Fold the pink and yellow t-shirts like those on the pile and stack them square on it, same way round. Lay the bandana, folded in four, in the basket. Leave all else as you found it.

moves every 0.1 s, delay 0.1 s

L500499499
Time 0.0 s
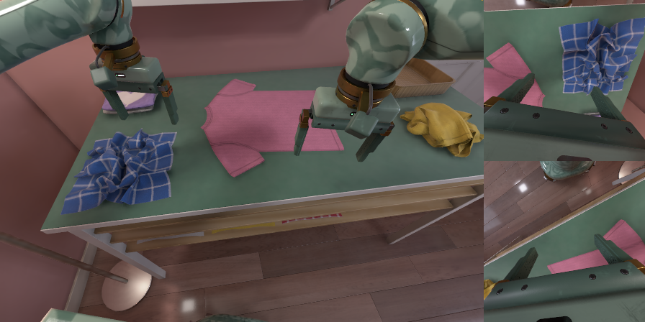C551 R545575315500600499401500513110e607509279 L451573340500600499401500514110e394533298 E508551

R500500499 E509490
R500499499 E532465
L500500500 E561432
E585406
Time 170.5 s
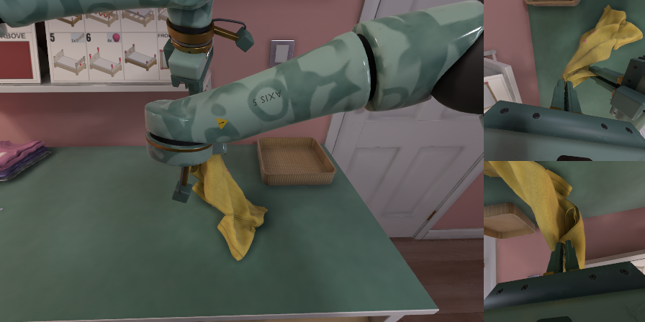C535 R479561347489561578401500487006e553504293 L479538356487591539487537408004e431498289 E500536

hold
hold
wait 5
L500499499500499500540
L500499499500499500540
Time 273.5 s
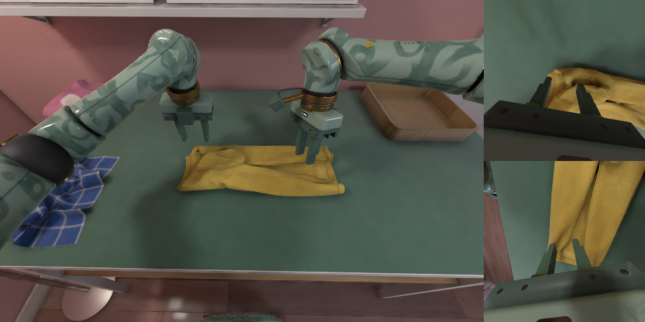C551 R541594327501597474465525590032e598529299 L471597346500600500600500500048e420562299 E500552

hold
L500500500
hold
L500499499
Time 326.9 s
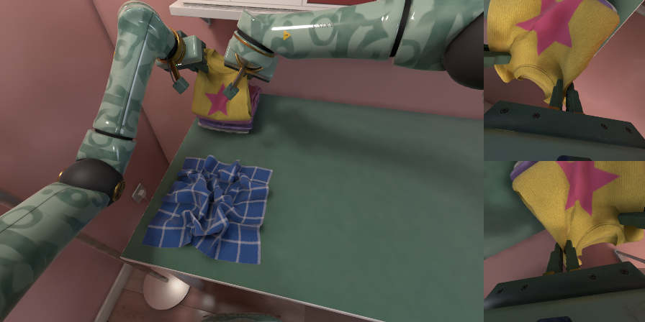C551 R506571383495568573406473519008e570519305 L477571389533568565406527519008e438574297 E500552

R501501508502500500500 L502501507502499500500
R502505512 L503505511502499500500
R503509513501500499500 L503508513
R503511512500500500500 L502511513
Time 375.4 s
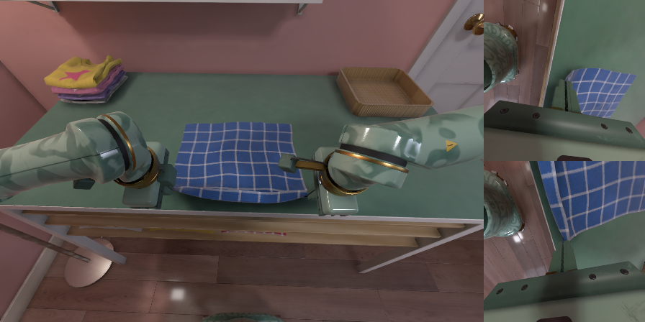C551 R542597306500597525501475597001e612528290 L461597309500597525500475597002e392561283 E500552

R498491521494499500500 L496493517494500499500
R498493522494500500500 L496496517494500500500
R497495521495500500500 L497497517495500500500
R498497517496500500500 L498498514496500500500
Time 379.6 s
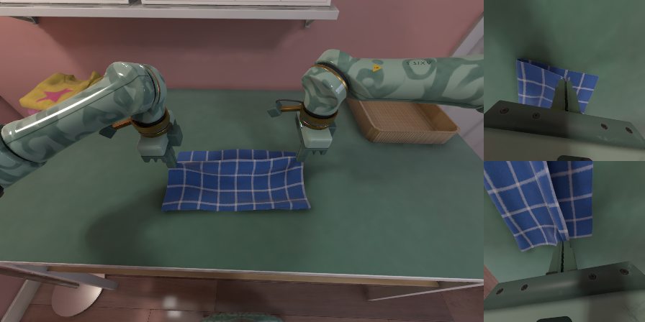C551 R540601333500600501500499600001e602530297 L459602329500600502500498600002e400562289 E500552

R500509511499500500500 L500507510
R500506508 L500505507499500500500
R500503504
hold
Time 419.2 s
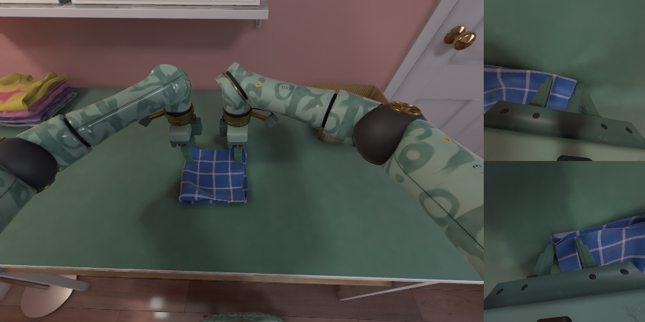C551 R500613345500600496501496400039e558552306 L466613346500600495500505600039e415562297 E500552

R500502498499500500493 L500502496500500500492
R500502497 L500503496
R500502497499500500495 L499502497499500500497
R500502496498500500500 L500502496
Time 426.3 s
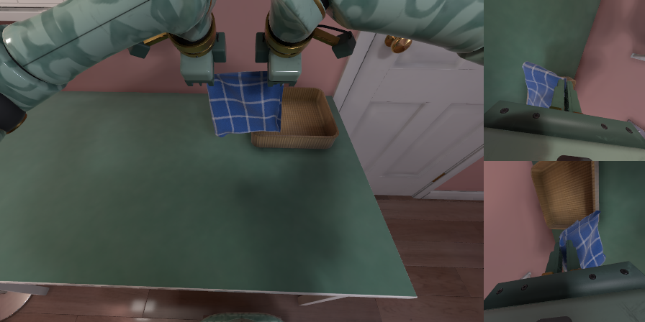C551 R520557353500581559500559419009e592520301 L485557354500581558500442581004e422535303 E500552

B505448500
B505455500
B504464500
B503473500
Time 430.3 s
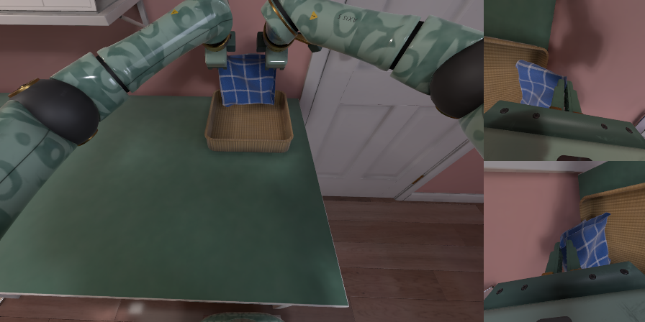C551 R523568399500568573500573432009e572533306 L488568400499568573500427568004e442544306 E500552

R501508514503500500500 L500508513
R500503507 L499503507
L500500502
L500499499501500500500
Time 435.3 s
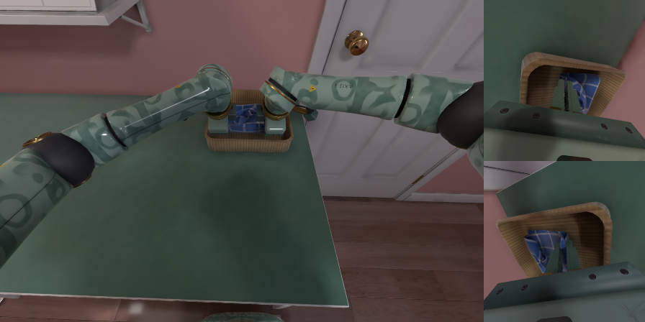C551 R523605366500589545500545411009e584542304 L489605366500589545499455589004e429563301 E500552

R500503494497500500500 L500504494497499500500
R500503494497500500500 L500504495497500501500
R500504495497500500500 L500503495
R500504495497500500500 L500503495497500500500
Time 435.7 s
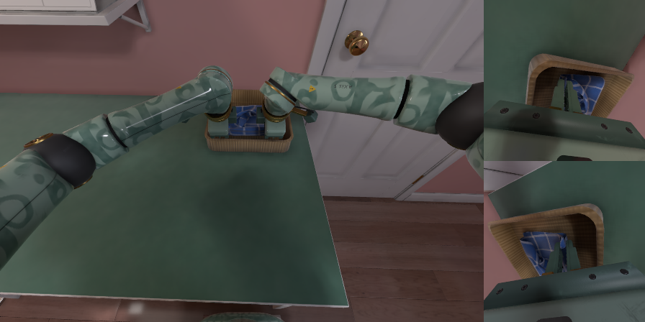C551 R523607363500591541500541409009e584543304 L489607364499591541499459591004e429563301 E500552

R500503496 L500503496
hold
hold
hold
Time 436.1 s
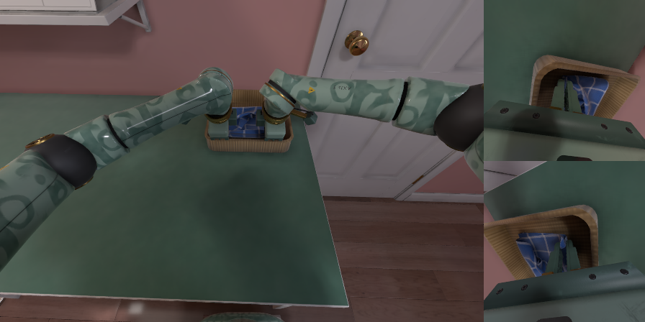C551 R523608362500592539500539408009e584543304 L489608363500592539499461592004e429564301 E500552

hold
R500499498498500500507 L500499498498500500505
R500498497496500500512 L500500497496500500517
R500498496494500500500 L500500496494501500500
R500499495492500499500 L500500495492501500500
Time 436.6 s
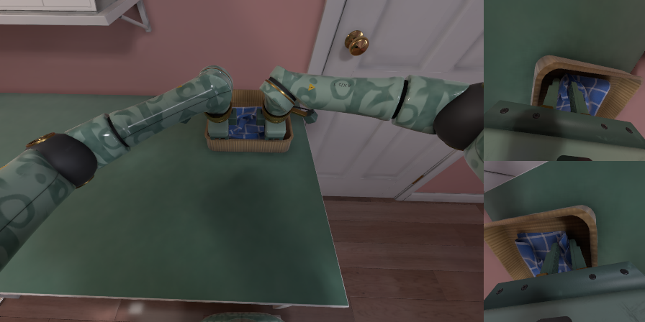C551 R523608361500594534500534406021e583543304 L489608362500594534500466594021e430563301 E500552

R499500495491500499500 L500499496491500500500
R499500496491500500500 L500499496491500500500
R500500496491500500500 L500500496492500500500
R500500496491500500500 L500500496492500500500
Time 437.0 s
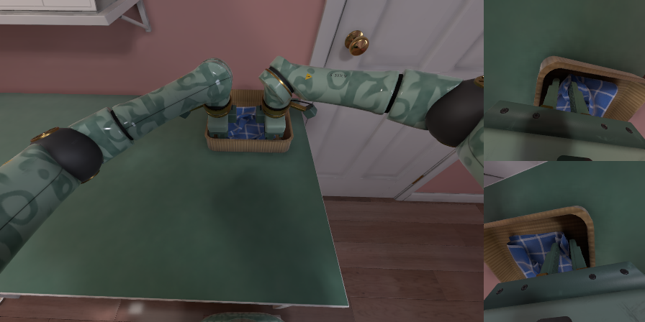C551 R523608360501598521500521402021e580542305 L489608360500598521500479598021e433561302 E500552

R500499497492500500500 L499500497491500500500
R500499497492500500500 L500499497491500500500
R500499497493500500500 L501499497493500500500
R500499497495500500500 L500499497495500500500
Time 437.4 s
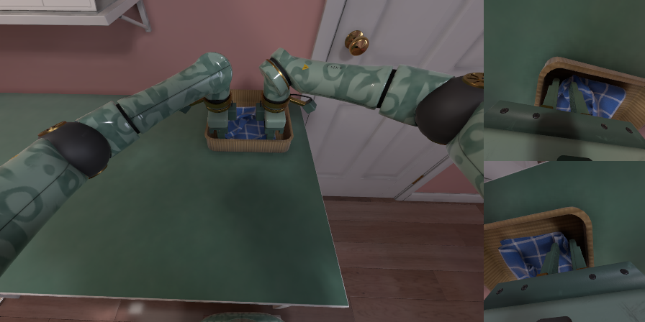C551 R523608359500600509500509400021e576541306 L489608359500600509500491600021e437559303 E500552

hold
hold
hold
R500494500 L500494501501500500503
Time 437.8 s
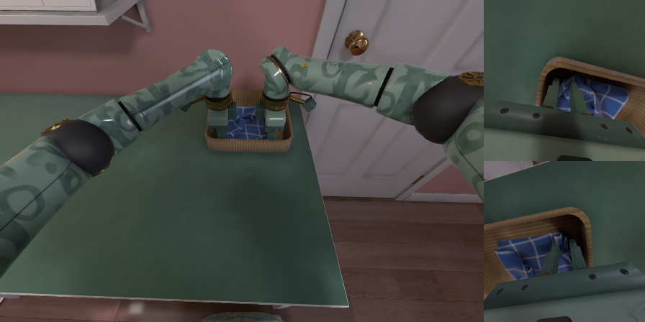C551 R523608358501600507500507400021e576541306 L489608359500600507500493600021e438558303 E500552

R500487500500500500503 L500488502
R500480501501500501500 L500480502
R500476502502500501503 L500474501501499500500
R500475503504500500500 L497471500503499500500
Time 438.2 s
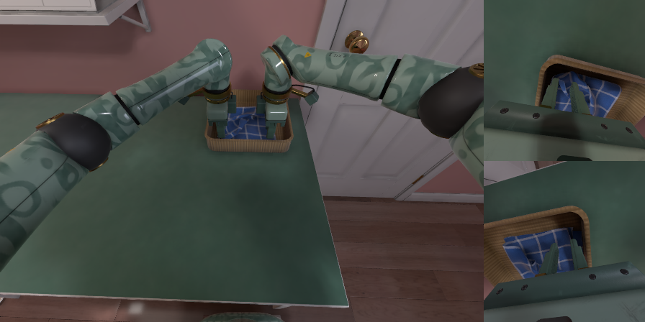C551 R523599359500600509500509400026e577537306 L489599360500600509499491600024e437554304 E500552

R499478503505500500500 L493472499505500500504
R499481504506500500500 L489474498505500500500
R499484504506500500504 L485475497505500500500
R498485504507500500500 L482477496505500500500
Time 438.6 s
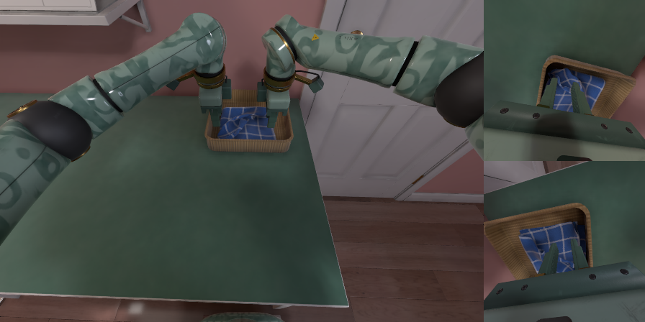C551 R523592361500599517500517401030e579533305 L484589359500599516499484599028e430550304 E500552

R498487504507500500503 L480479496505500500506
R497488505507500500500 L479481494504500500500
R497490507508500500500 L477484492503500501504
R495492508508500500500 L476487491503500501500
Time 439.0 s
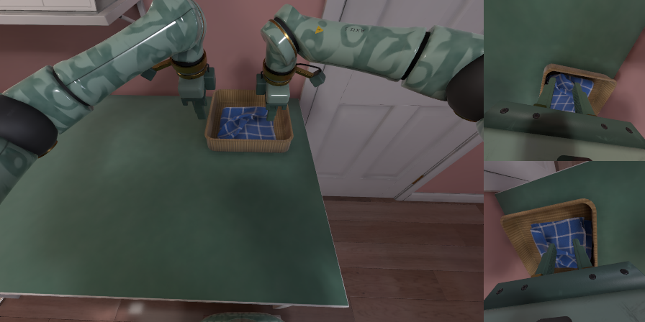C551 R522587363500596528500528404033e580530305 L475581357500597523499477597038e419547302 E500552

R495493509508500500503e497495501 L477490490503500500500
R495496507506500500500 L480494491
R497498506505500500500 L485497493501500500500
L493498496
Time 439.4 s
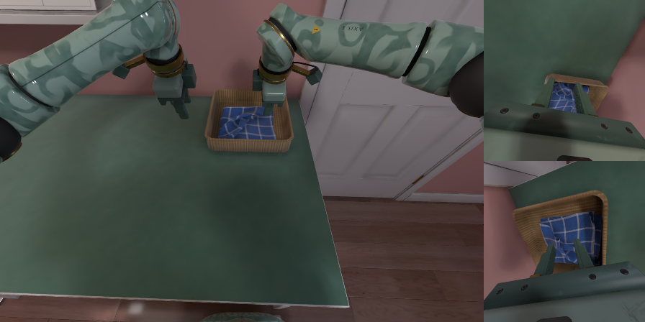C551 R520585367500593537500537407036e579529305 L467578353500597526499474597038e410546299 E500552

R500499500 L498499498500500500503
hold
hold
hold
hold
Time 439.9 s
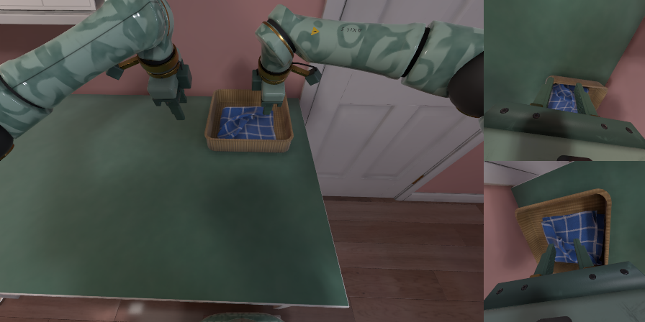C551 R520585367500593537500537407036e579529305 L466578353500597526499474597041e409546299 E500552

R497502501499497500497
R493504503499493500500
R488507504499489499495
R486508505498486499489
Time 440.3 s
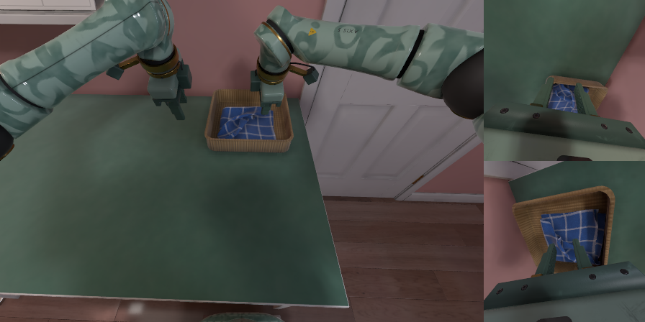C551 R517587368497593536509536407028e577531306 L466578353500597526499474597041e409546299 E500552

R486509505497485499500
R486509505498485499495
R487509505498486499500
R488509504498485499494
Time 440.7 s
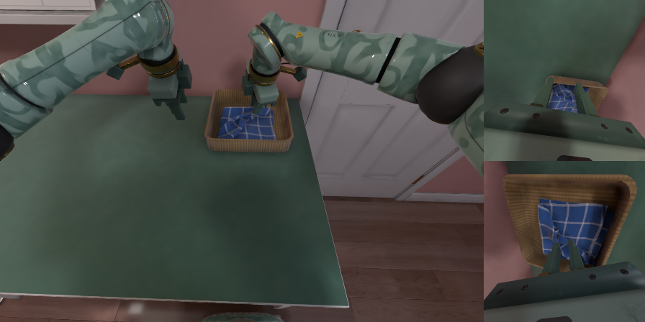C551 R511592371491595530530532410017e570534307 L466578353500597526499474597041e409546299 E500552

R489509504498485499500
R491509504498486499500
R490511504497485499500
R490514505497485498489
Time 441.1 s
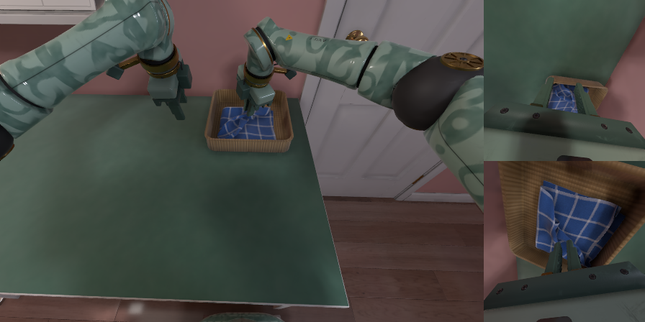C551 R506597373486596523553527419000e563537307 L466578353500597526499474597041e409546299 E500552

R490517506498486498500
R491518506498486498500
R494515505499488498500
R497511502499492499500
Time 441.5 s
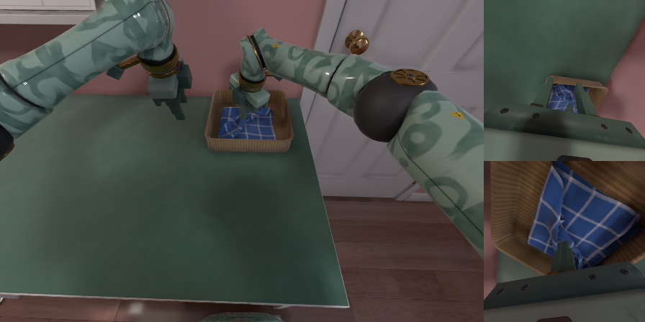C551 R503604375485597517567523429000e551542306 L466578353500597526499474597041e409546299 E500552

R499505501500496500500
hold
hold
hold
R500501499
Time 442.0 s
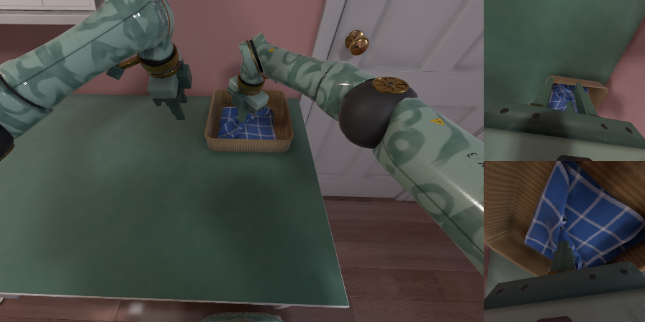C551 R502605376485597517569523431000e549543305 L466578353500597526499474597041e409546299 E500552

R499504499
R499508498500500499500
R498510498
R499508499
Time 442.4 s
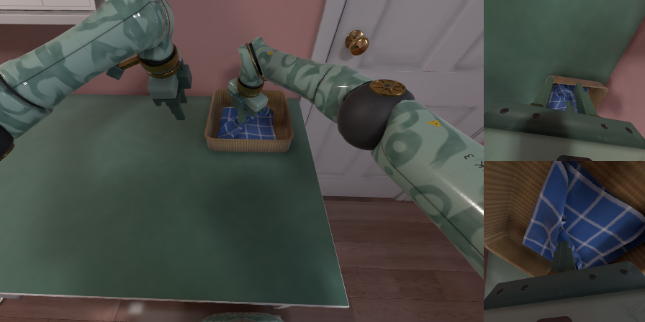C551 R502608375485597517569522432000e548544305 L466578353500597526499474597041e409546299 E500552

R499506499
R500503499
hold
hold
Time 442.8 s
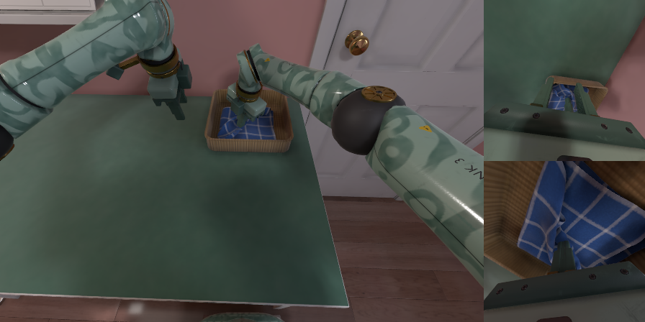C551 R502610375485597517569522431000e547545305 L466578353500597526499474597041e409546299 E500552

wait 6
R500500499
hold
hold
hold
hold
R500500500
hold
R500501499
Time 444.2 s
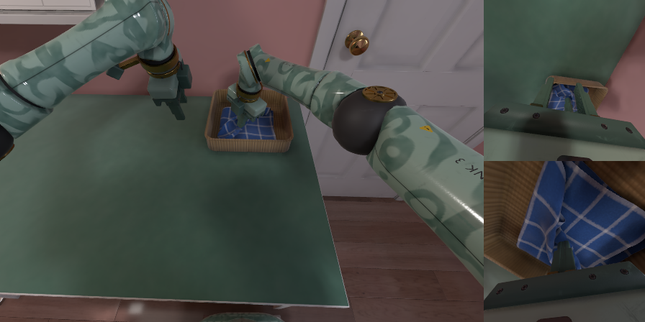C551 R502610375485597517569522431000e547546305 L466578353500597526499474597041e409546299 E500552

R500501499
R500501500
R500501500500500501500
hold
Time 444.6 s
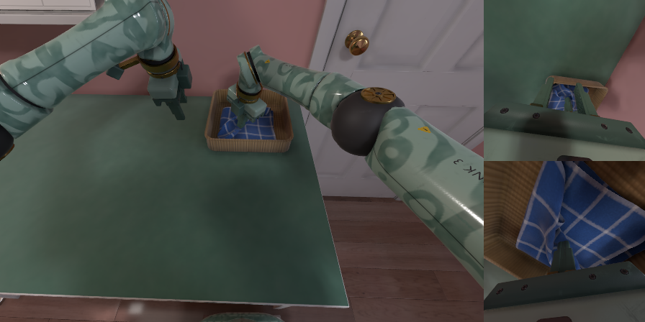C551 R502611375485597517569522431000e547546305 L466578353500597526499474597041e409546299 E500552

R500500499
hold
R500500500
R501500499
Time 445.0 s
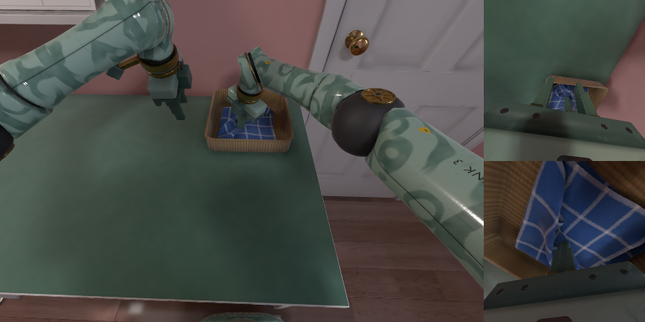C551 R502611375485597517569523431000e547546305 L466578353500597526499474597041e409546299 E500552

R501500498499502500500
R503500497499504499500
R504500496499505499500
R506500495499506499500
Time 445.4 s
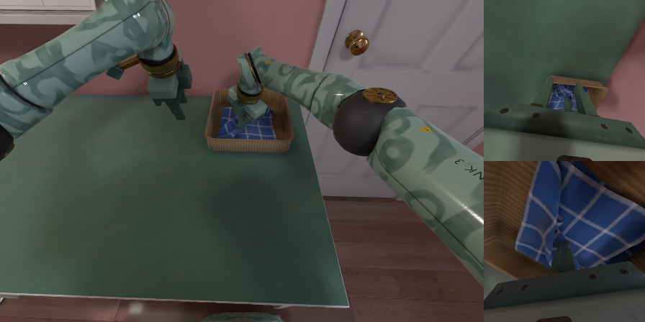C551 R503611374486598516566521428000e549546305 L466578353500597526499474597041e409546299 E500552

R506500494499506500500
R505501494499507500500
R505501494499507499500
R505501494499507499500
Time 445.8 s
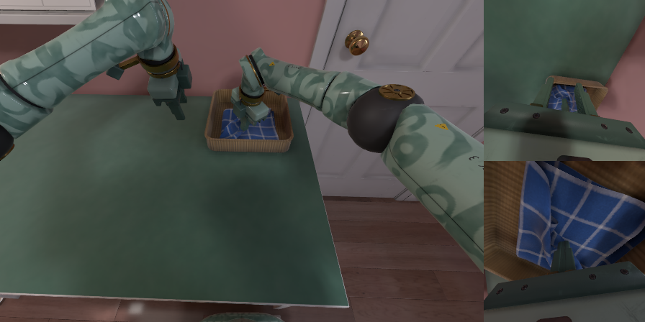C551 R505612372489598516557520421000e554545306 L466578353500597526499474597041e409546299 E500552

R505501494498507499500
R505501493498508499500
R504501493499508499500
R504501493499508500500
